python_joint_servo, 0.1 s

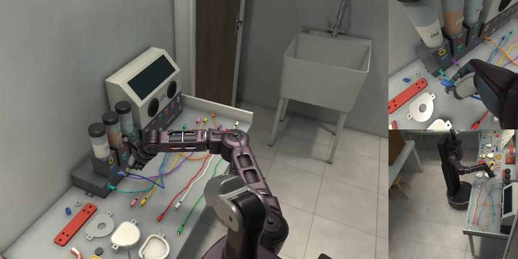R joints 95 46 -96 87 78 -60 108, 621 -158 166, 15 65 -75, 65 -63 -42, 3, tips 15 29 104, 13 50 105, 6 38 52, -8 36 47, -18 35 43. Torso joints 664. Base. Camera -97 304 1012, 51 -60 -62, -76 -65 0
arm.servo_j([1.659, 0.797, -1.674, 1.514, 1.362, -1.042, 1.877])
arm.gripper.move(0.003)
arm.move_thumb(0.015, 0.029, 0.104)
arm.move_index(0.013, 0.050, 0.105)
arm.move_middle(0.006, 0.038, 0.052)
arm.move_ring(-0.008, 0.036, 0.047)
arm.move_little(-0.018, 0.035, 0.043)
torso.move(0.664)
base.move(0.000, 0.000, 0.000)

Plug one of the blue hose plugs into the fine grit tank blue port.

arm.servo_j([1.630, 0.806, -1.695, 1.475, 1.335, -1.022, 2.001])
arm.gripper.move(0.000)
arm.move_thumb(0.016, 0.039, 0.100)
arm.move_index(0.015, 0.040, 0.101)
arm.move_ring(-0.009, 0.036, 0.047)
arm.move_little(-0.018, 0.034, 0.043)
